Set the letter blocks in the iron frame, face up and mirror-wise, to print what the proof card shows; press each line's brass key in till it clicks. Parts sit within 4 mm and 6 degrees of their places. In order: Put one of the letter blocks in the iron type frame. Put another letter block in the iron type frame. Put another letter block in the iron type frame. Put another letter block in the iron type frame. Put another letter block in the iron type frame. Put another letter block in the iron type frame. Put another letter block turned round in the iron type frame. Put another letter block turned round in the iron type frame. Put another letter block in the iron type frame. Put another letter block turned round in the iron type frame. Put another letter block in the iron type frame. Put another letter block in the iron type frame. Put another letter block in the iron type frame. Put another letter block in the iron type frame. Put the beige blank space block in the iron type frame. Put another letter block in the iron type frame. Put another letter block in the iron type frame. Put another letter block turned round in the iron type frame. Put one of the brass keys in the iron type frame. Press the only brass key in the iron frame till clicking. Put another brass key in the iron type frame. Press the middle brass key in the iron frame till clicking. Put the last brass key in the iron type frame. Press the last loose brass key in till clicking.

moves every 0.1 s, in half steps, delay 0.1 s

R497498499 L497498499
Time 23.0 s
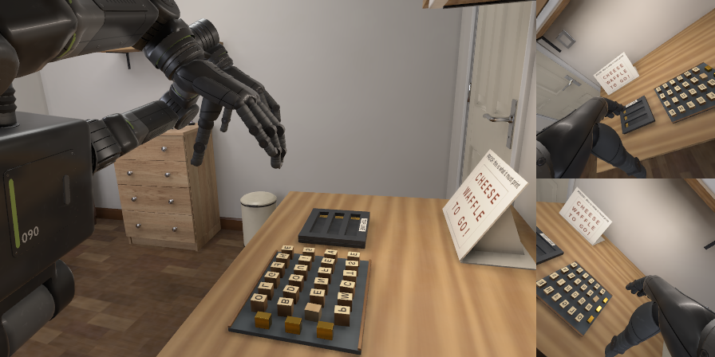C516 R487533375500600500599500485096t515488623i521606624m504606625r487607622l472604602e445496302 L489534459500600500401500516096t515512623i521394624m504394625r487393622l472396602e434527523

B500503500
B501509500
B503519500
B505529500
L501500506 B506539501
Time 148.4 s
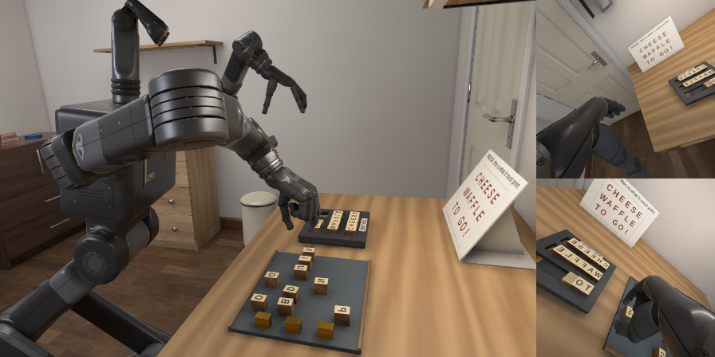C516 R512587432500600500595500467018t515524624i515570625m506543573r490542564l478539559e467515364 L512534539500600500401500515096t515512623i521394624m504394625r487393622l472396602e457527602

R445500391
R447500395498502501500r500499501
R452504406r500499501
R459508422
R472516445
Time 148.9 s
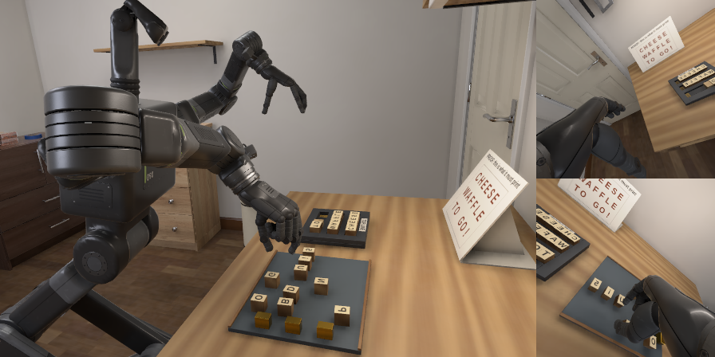C516 R500587409500600500594500466018t515524624i515570625m506543574r490540566l478539559e444520345 L512534539500600500401500515096t515512623i521394624m504394625r487393622l472396602e457527602

R482518466
R493514485
hold
hold
hold
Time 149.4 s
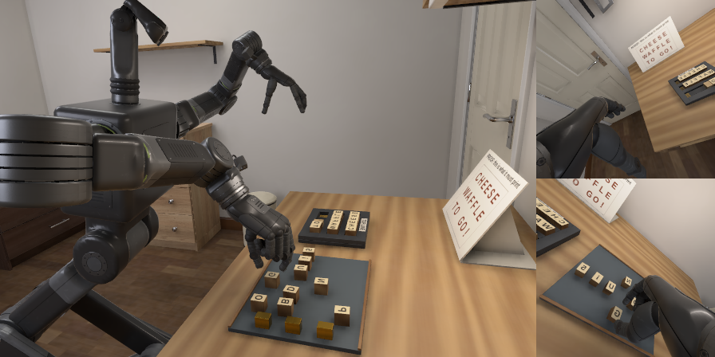C516 R497590403500600500594500466018t515524624i515570625m506543574r490540566l478539559e439523342 L512534539500600500401500515096t515512623i521394624m504394625r487393622l472396602e457527602

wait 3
R500498500
hold
hold
R498514501500502500500
R498526501500504500500
R497530499
R499522498
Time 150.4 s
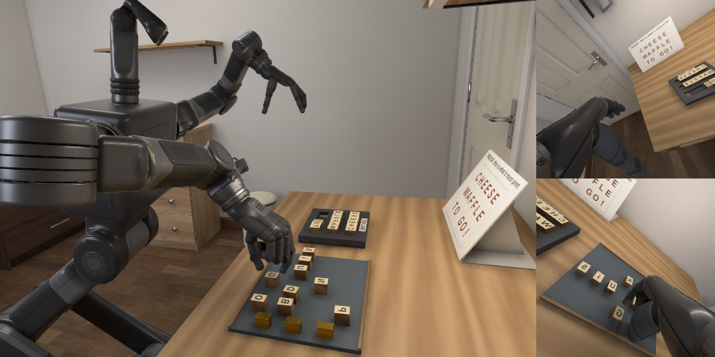C516 R497593403500600500594500465018t515524624i515570625m506543574r490540566l478539559e441525343 L512534539500600500401500515096t515512623i521394624m504394625r487393622l472396602e457527602

R499512498
hold
hold
Rt500502500i500498500
Rt500505500i500496500
hold
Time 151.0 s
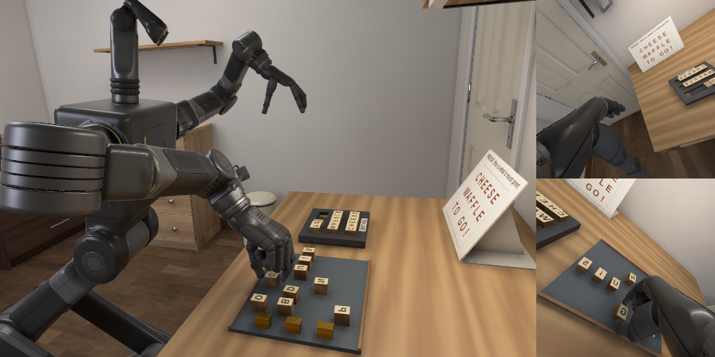C516 R497596403500600500593500464015t515526624i516568625m506543574r490540566l478539559e441525343 L512534539500600500401500515096t515512623i521394624m504394625r487393622l472396602e457527602

Rt500504500i500496500
Rt500503499i500496499
Rt501515496i502485496m500500498r500500498l501501499
R500496500t503526490i504475490m500500497r500500497l501500497
R500484500t503527490i504474490m500500497e496486500 Le500502500
R501468502t503525491m500500497r500500497l501500497
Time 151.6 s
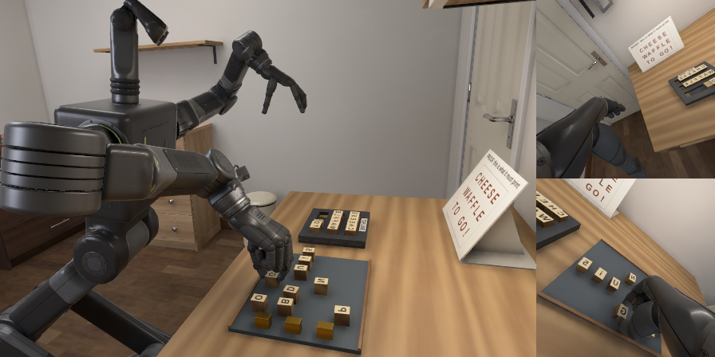C516 R497596403500600500593500464008t515531624i516564625m506543572r490540564l479539557e441525343 L512534539500600500401500515096t515512623i521394624m504394625r487393622l472396602e457527602

R504450514t502523492i503477491m500500497r500500497
R512442530500498500500t502521493i504479493m500500497l501501498
R527456562t502518494i503483494m500500497r500500497l500500498
R541476589500498500500t501516495i502485495m500500497l500500498e600458573
R552492612500498500500t501513496i501487496m500500497r500501497l500500498
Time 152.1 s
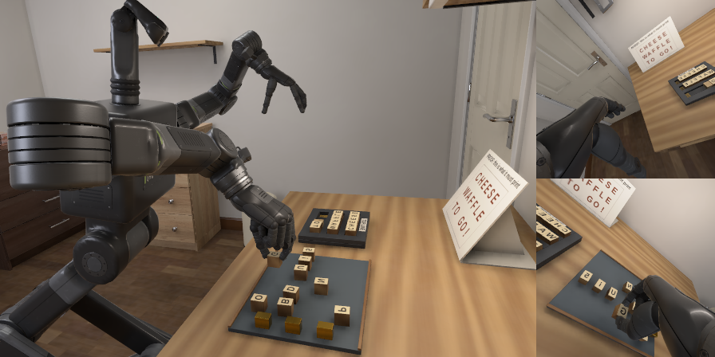C516 R501586410500600500594500465008t515530624i516564625m507543567r490540560l479540554e451517350 L512534539500600500401500515096t515512623i521394624m504394625r487393622l472396602e457527602

R557498617t501512496i502488496m500500497l500501498
R555498618t501511497i502489497
R553498614502498499500m500501498r500501499l500501499
R553496614t501512497i502488497l500501499e576492610
R553498614t501513496i502488496m500501499r499501499e567498610
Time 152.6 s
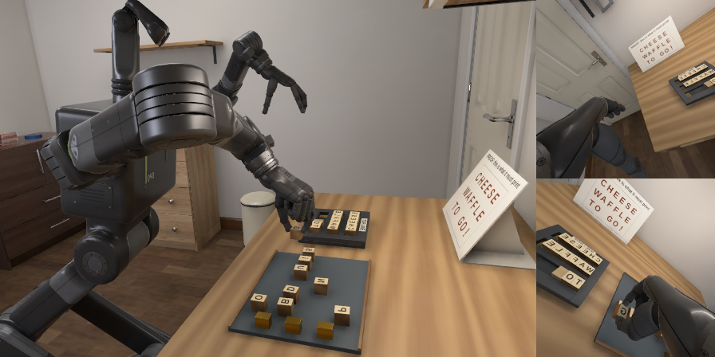C516 R514585437500600500594500466009t515530624i516564625m507544564r490541557l479541552e475514374 L512534539500600500401500515096t515512623i521394624m504394625r487393622l472396602e457527602

R553498614500498500500r499501499e559504612
R552500611t501512497i501488496l500501500e549512605
R547500602502496499500t501513496i501487496r500502499e538512601
R540504585t502515495i502485495
R528510560501498497500
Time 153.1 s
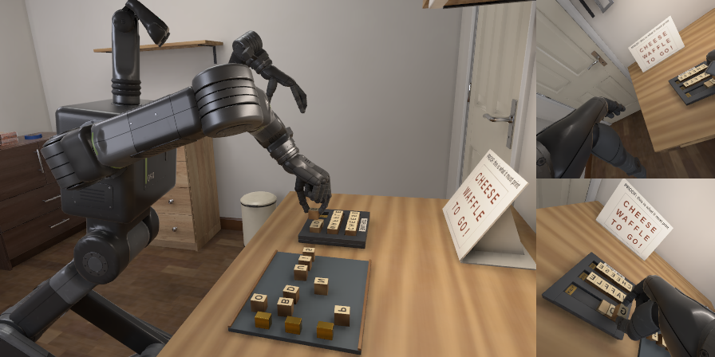C516 R526586463499600500595501468009t515530624i515564625m507545563r490543556l478542551e485515398 L512534539500600500401500515096t515512623i521394624m504394625r487393622l472396602e457527602

R518514538
R508510516t501516495i502484495
hold
hold
hold
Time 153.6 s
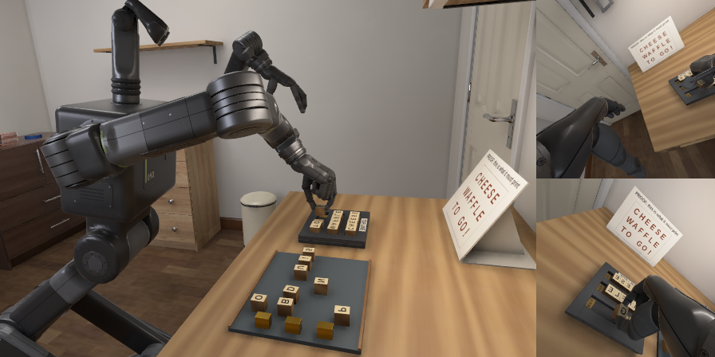C516 R530588470500600500595500468009t515531624i515564625m507545563r490543556l478542551e487517404 L512534539500600500401500515096t515512623i521394624m504394625r487393622l472396602e457526602

hold
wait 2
Rt501515496i502485495
hold
R496498497
hold
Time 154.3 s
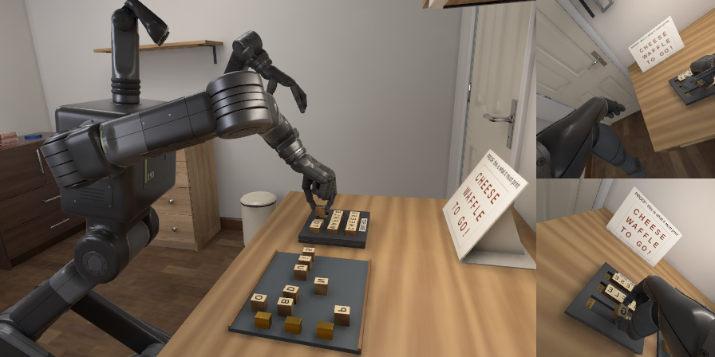C516 R530588470500600500595500468009t515530624i515564625m507545563r490543556l478542551e487517403 L512534539500600500401500515096t515512623i521394624m504394625r487393622l472396602e457527602

Rt501514496i502486496
hold
R497504499t501513496i502487496
R497518499500498500500
R497528499t501512496
R497530499i502488496
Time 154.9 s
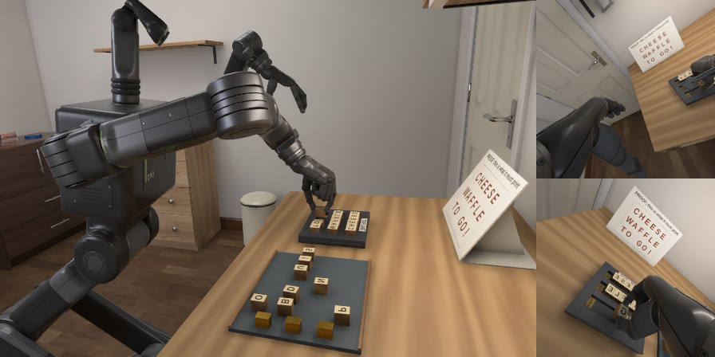C516 R530589470500600500595500468009t515530624i515564625m507545563r490543556l478542551e487518403 L512534539500600500401500515096t515512623i521394624m504394625r487393622l472396602e457527602

R498522496t501512497
R497514493t501513496i502487496
R496506491t501507498i501493498
Rt500501500i500501500
R496500497t500499500
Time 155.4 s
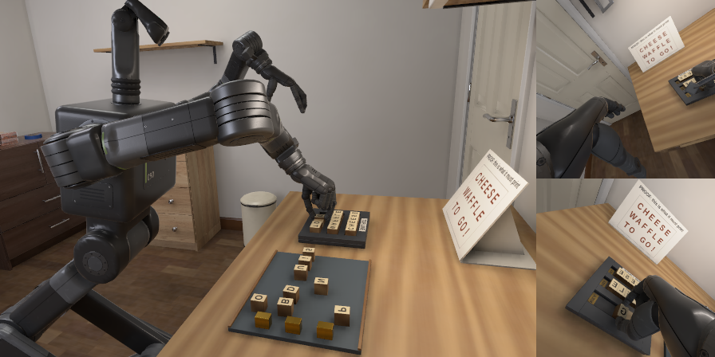C516 R530595469500600500595500469010t516530624i515564625m507545563r490543556l478542551e488521403 L512534539500600500401500515096t515512623i521394624m504394625r487393622l472396602e457527602

Rt499498500i500502500
Ri500502500
Rt500499500
Rt500499500
Rt500498500m500499503r500499502l500499501
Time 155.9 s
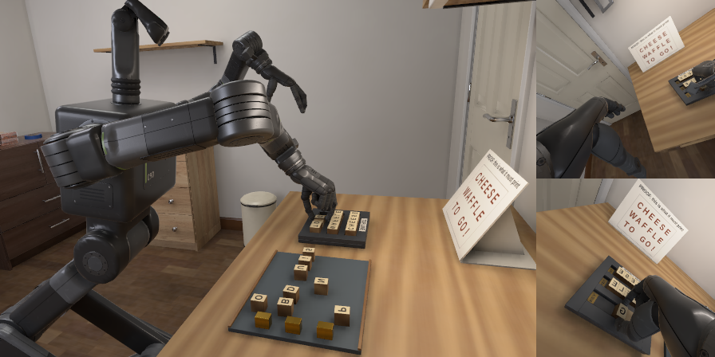C516 R529595469500600500595500469013t515527624i515567625m507545563r490543556l478542551e488521403 L512534539500600500401500515096t515512623i521394624m504394625r487393622l472396602e457527602

Rm500499506r500498505l501498505
Ri500501500r500499504l500499503
Rt500499500m500501505r500498506l501498506
R497496499m500501504r500499505
R499484498m500500502r500498503
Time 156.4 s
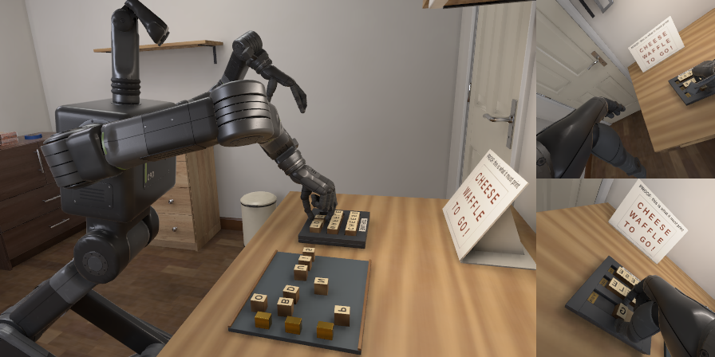C516 R529595469500600500595500469015t515526624i515568625m507544569r490541562l478540556e488521403 L512534539500600500401500515096t515512623i521394624m504394625r487393622l472396602e457527602

R497470495t500498501i500502501m500500502r500500502
R491456480m500500502l500500501
R480456461t500499500i500501500
R468468431m499500502r500500501
R460484409
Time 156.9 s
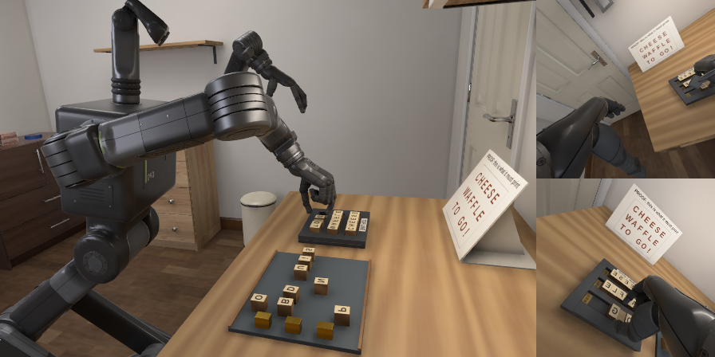C516 R527588465500600500595500469018t515524624i515570625m507544573r490541565l479539559e485516396 L512534539500600500401500515096t515512623i521394624m504394625r487393622l472396602e457527602

R453496394
R451498390
R448498389
R448498389
R448498389
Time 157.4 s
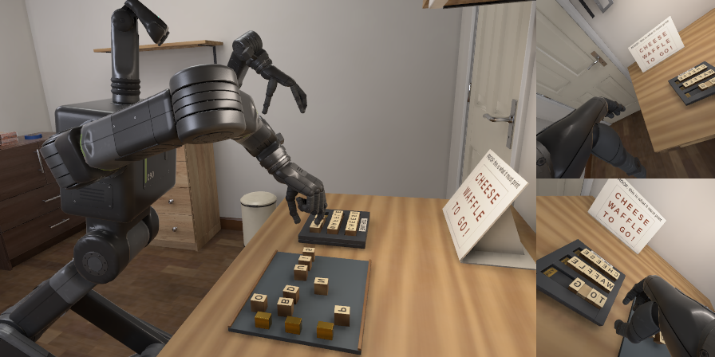C516 R517587440500600500595500469018t515524624i515570625m506544574r490540566l479539559e473514372 L512534539500600500401500515096t515512623i521394624m504394625r487393622l472396602e457527602

R448498389e416504400
R448498389e405504405
R449498391
R449500391500502500500
R450498389
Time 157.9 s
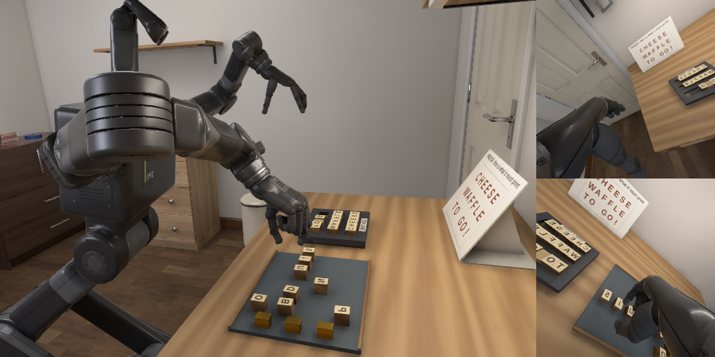C516 R505587415500600500595500469018t515524624i515570625m506544574r490540566l479539559e451517349 L512534539500600500401500515096t515512623i521394624m504394625r487393622l472396602e457527602

R449498387
R449500391
R455504404
R463508420
R475516446
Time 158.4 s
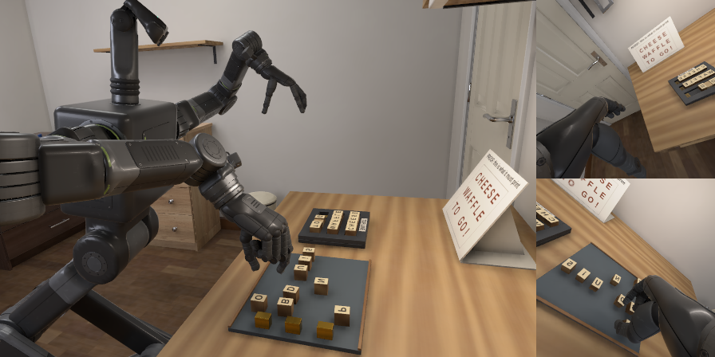C516 R495587393501600500595500468018t515524624i515570625m506544574r490540566l479539559e424527337 L512534539500600500401500515096t515512623i521394624m504394625r487393622l472396602e457527602

R484518466
R492514484
hold
hold
hold
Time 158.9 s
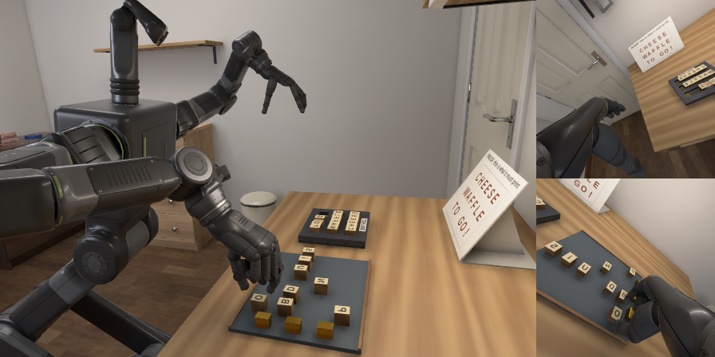C516 R491590385500600500595500468018t515524624i515570625m506544574r490540566l479539559e413533335 L512534539500600500401500515096t515512623i521394624m504394625r487393622l472396602e457527602

hold
hold
R501500502
hold
R503500501
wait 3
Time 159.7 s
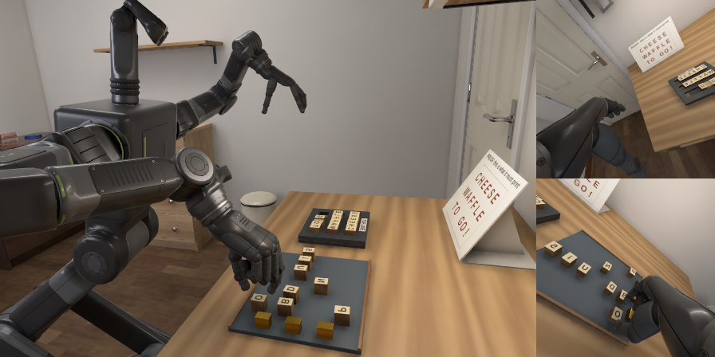C516 R492590385500600500595500468018t515524624i515570625m506544574r490540566l479539559e413533335 L512534539500600500401500515096t515512623i521394624m504394625r487393622l472396602e457527602

R498512501
R498526501
R496530502
R497522499
R500510500500498500500
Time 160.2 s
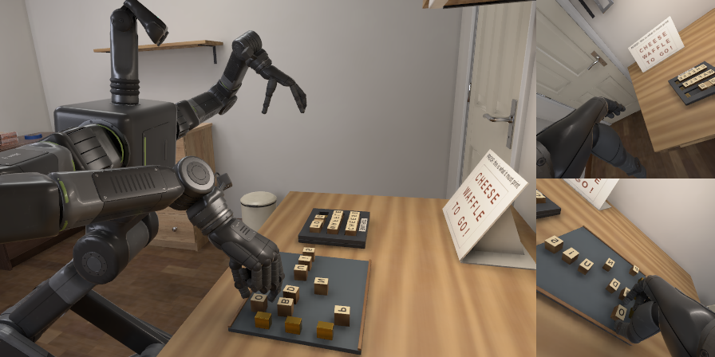C516 R491595385500600500595500468018t515524624i515570625m506544574r490540566l479539559e414534335 L512534539500600500401500515096t515512623i521394624m504394625r487393622l472396602e457527602

R500504500
R500500500
Rt500502500i499498500
Rt500504500i499496500
Ri500496500
Rt500504500i500495500
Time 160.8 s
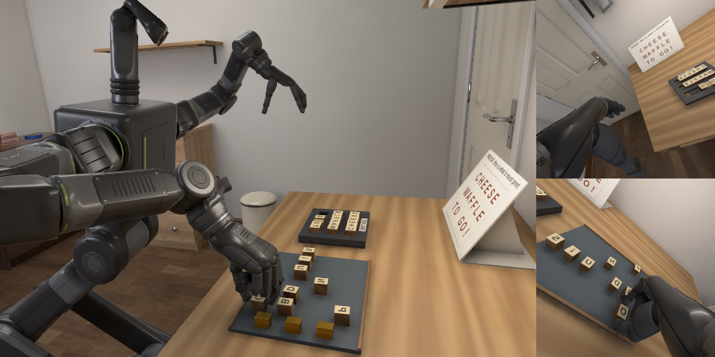C516 R491596385500600500595500469013t515527624i515567625m506544574r490540566l479539559e414534335 L512534539500600500401500515096t515512623i521394624m504394625r487393622l472396602e457527602

Ri501496499
Rt501514496i502486496m500500498r500500498l500500499
Rt503524492i504476491m500500497r500500497l501500497
Rt503526491i504476491
R500496500t503524491m500500497r500500497
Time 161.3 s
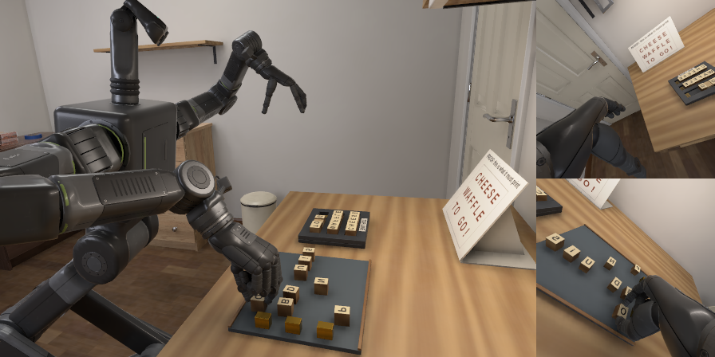C516 R491596385500600500595500469008t515530624i516563625m506544571r490540563l479539557e414534335 L512534539500600500401500515096t515512623i521394624m504394625r487393622l472396602e457527602

R500484500i503478492m500500497r500500497l501501498
R501468502t502521492i501479492m500500497l501501498
R504450514t503519493i501480492m500500497r500500497l500500498
R512444530t503517494i502481493m500500497l500500498
R527456562t503516495i503483494m500500497r500501497l500500498
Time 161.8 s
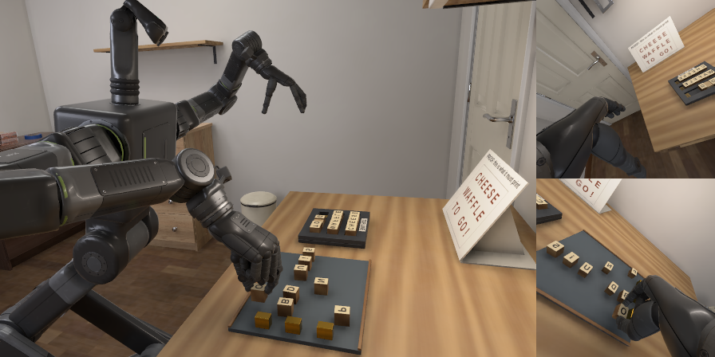C516 R492588387500600500595500469008t515531624i516564625m506544566r490540559l479539554e416532335 L512534539500600500401500515096t515512623i521394624m504394625r487393622l472396602e457527602

R540476591t502515495i502484495m500500497l500501498
R551492613t502515496i502485496
R553498619m500501498r499501499l500501499e660446573
R553498619t501514496i502486495l500501499e651454588
R551498620t501512497i502487496r500501499e637462595
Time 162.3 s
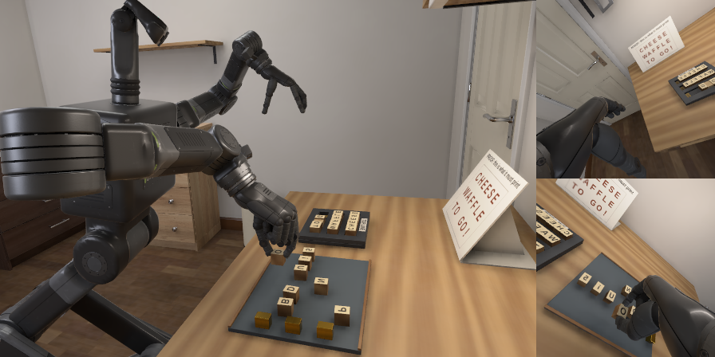C516 R503585411500600500595500469009t516530624i515564625m506545563r490542557l478541552e449519348 L512534539500600500401500515096t515512623i521394624m504394625r487393622l472396602e457527602

R550498618t501510497i502489497r500501499l500501499e622474602
R549498619i502490497
R550498618r500501499
R550498616
R550498616t501512497i501488497
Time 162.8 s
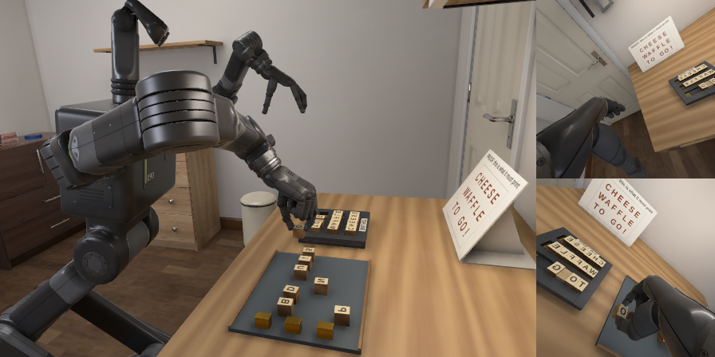C516 R516585439500600500595500469010t516530624i516564625m506545563r490543556l478542551e474516372 L512534539500600500401500515096t515512623i521394624m504394625r487393622l472396602e457527602

R550498616t501514496i502486496
R550498616
R549498614t501514496i502485495
R544500603i502486496
R536504587t501513497i502487496
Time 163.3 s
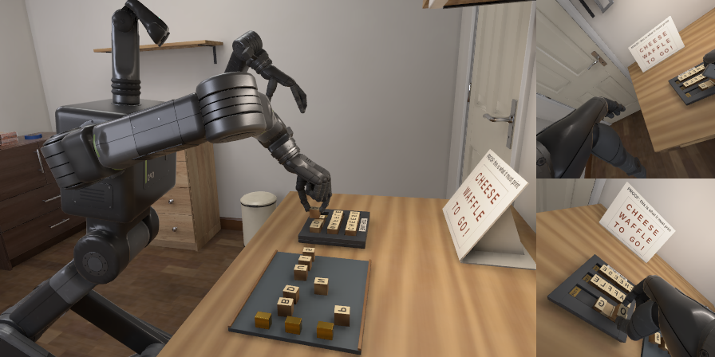C516 R526586463499600499595500469009t516530624i515564625m506545563r490543556l478542551e485517393 L512534539500600500401500515096t515512623i521394624m504394625r487393622l472396602e457527602

R525510559t501512497
R514512535i501488496
R507510515t501511497i501488497
Ri501489497
Rt501510497
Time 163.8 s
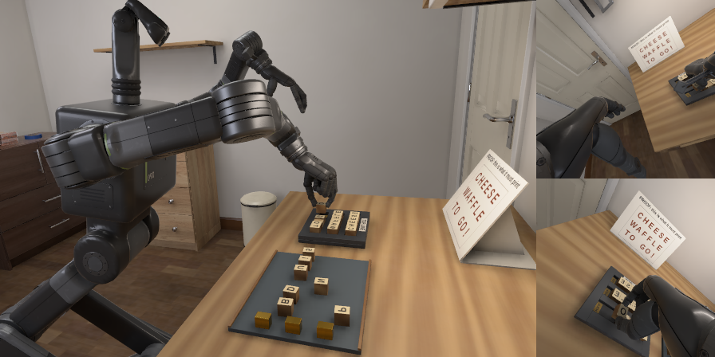C516 R531588475500600500595500469009t516530624i515564625m506545563r490543556l478542551e489520407 L512534539500600500401500515096t515512623i521394624m504394625r487393622l472396602e457527602

Ri501490497
Rt500508498i501491498
R497496499500502500500
R497500499500500500500
R499510498500496500500t500507498i501492497
R499524498500490500500i501493498r500500501l500500501
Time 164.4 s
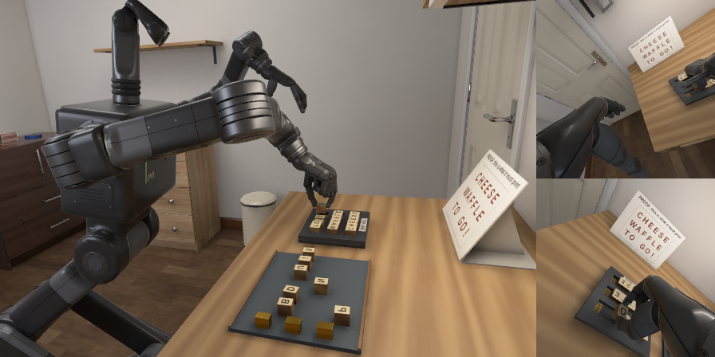C516 R531589475500600500595500469010t515530624i515564625m506545563r490543556l478542551e489521407 L512534539500600500401500515096t515512623i521394624m504394625r487393622l472396602e457527602

R498528496t501506499i501494498m500500501
R496526497t501509498i501492498
R497516495t501513497i502488497
R497510493t501510498i502490498
R497504493t500503499i500497499
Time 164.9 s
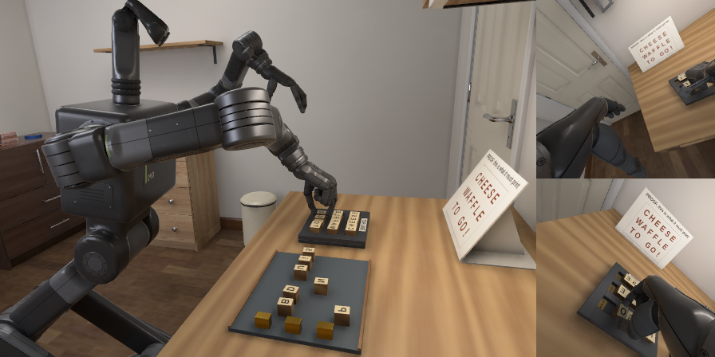C516 R531594474500600500596500473010t515530624i515564625m506545563r490543557l478542552e489524406 L512534539500600500401500515096t515512623i521394624m504394625r487393622l472396602e457527602

R496502495t500499500i500501500
Rt500498500i500502500
Rt500498500i500502500
Rt500497500i500503500
hold
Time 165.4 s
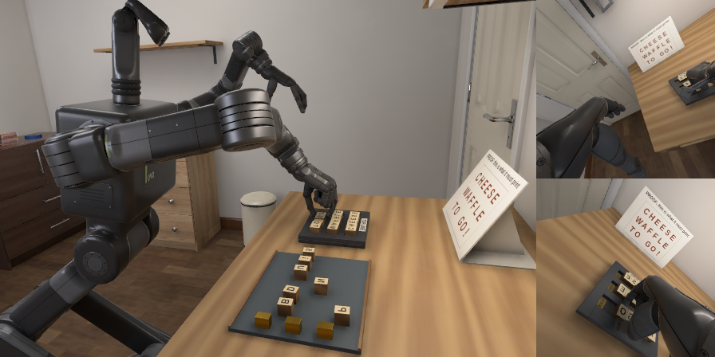C516 R531595474500600500596500473014t515527624i515567625m506545563r490543557l478542552e489524406 L512534539500600500401500515096t515512623i521394624m504394625r487393622l472396602e457527602

Ri500501500m500500502r500499502l500500501
Rm500499503
Rl500500501
R496496497r500500502l500499501
Rr500500501
Rm500500502r500500502l501499502
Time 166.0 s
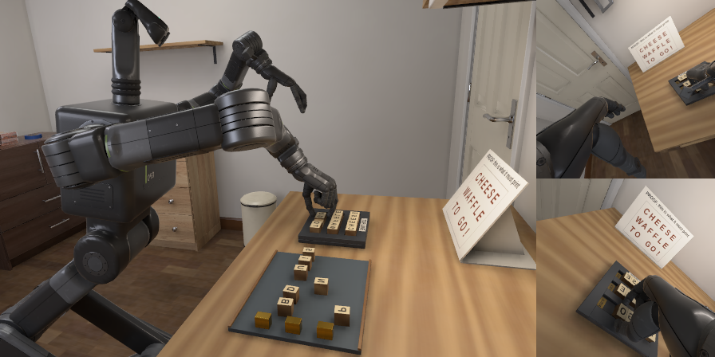C516 R531595474500600500596500473016t515525624i515568625m506544566r490542559l478541553e489524406 L512534539500600500401500515096t515512623i521394624m504394625r487393622l472396602e457527602

Ri500501500r500498503l501499503
Rm500500502r500498503
Rm500500502r500498503
R497492499m500500502r500500502l500500502
R497482499m500500502r500500502
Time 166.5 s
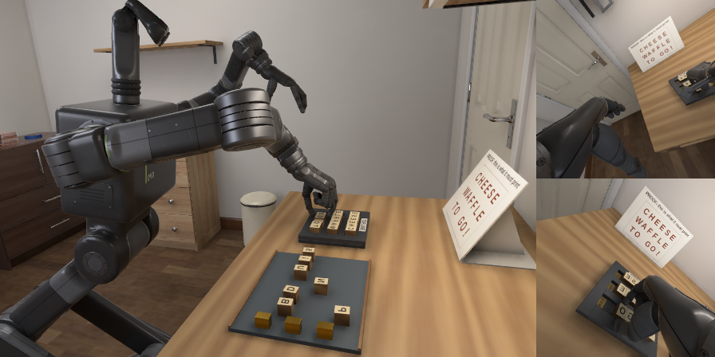C516 R531595474500600500596500473016t515525624i515569625m506543569r490540563l478540556e489524406 L512534539500600500401500515096t515512623i521394624m504394625r487393622l472396602e457527602

R496468497t500499500i500501500m500500502r500500502
R497458493m500500502l500500501
R493458477500508500500m500500502r500500501l500500501e491470485
R485468454500526500500t500499500m500500502l501499502e490472478
R476480425500550500500m500500502
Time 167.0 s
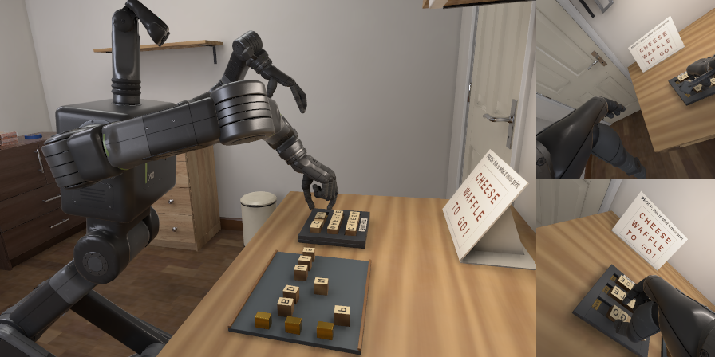C516 R530588472500600500596500472017t515525624i515570625m506543571r490540565l478540558e488520404 L512534539500600500401500515096t515512623i521394624m504394625r487393622l472396602e457527602

R470490403500572500500m500500502
R468494394500590500500
R469496391500606500500
R467500392500616500500e495492489
R467500392498620501500e489472492
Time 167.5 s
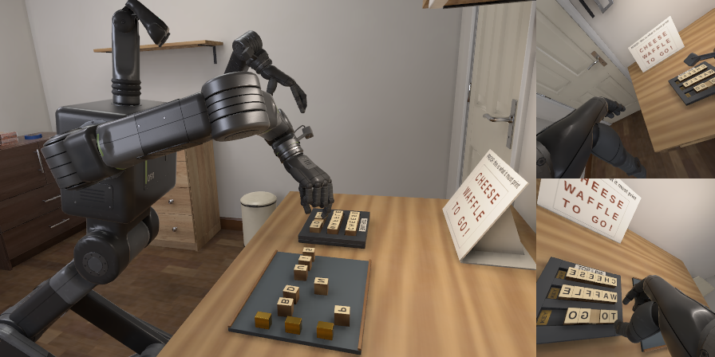C516 R524586449500600501558501418018t515524624i515570625m506543574r490540566l479539560e486517397 L512534539500600500401500515096t515512623i521394624m504394625r487393622l472396602e457527602

R468498394498620501500e487470486
R470498397498620501500e486480475
R473500409498620501500e489488476
R478504424500620500500e491482485
R483506444501620502500e493494485
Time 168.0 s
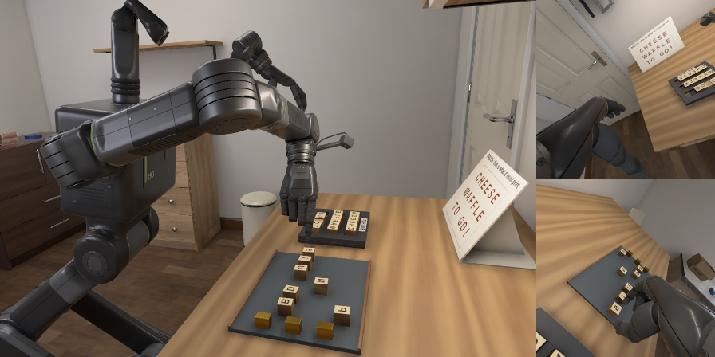C516 R517586427501600500467500406018t515524624i515570625m506543574r490540566l479539560e483512392 L512534539500600500401500515096t515512623i521394624m504394625r487393622l472396602e457527602

R486506456500620500500
R489508467501618502500
R493508477500618500500
R495510485500614500500
R496508491500606500500
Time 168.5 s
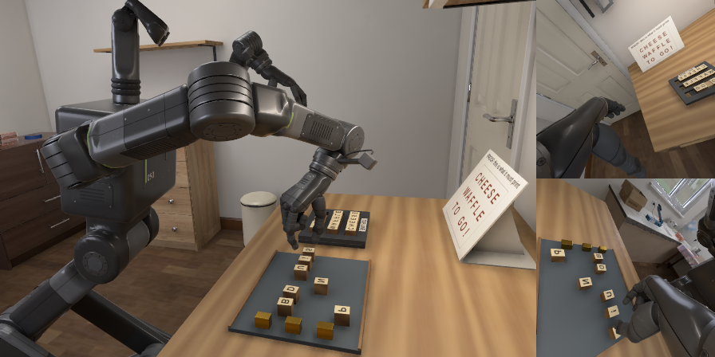C516 R515588419500600500404500473018t515524624i515570625m506543574r490540566l479539560e481516384 L512534539500600500401500515096t515512623i521394624m504394625r487393622l472396602e457527602

R495508494500590500500
R497506495502570499500
R497504495502546499500
R498502496502524499500
hold
